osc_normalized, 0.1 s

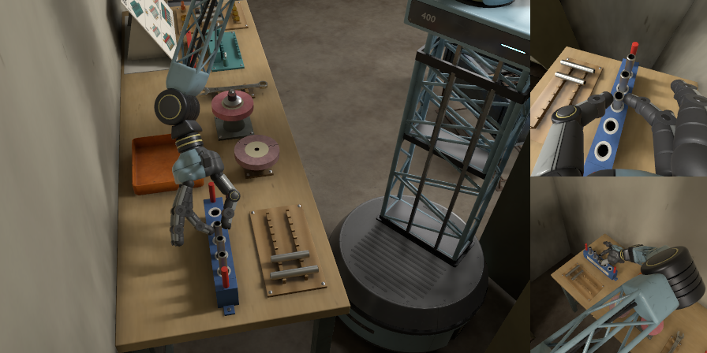R 771 -176 973, 28 69 -67, 93 -37 1, 16, tips 0 -21 175, 30 95 176, 0 18 178, -30 95 176. Camera 1247 427 1884, -51 -48 -71, -68 73 -1

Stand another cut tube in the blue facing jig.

[0.000, 0.000, 0.000, 0.000, 0.000, 0.000, 0.68, 0.000, 0.000, 0.000, 0.000, 0.000, 0.000, 0.000, 0.000, 0.000, 0.000, 0.000, 0.000]
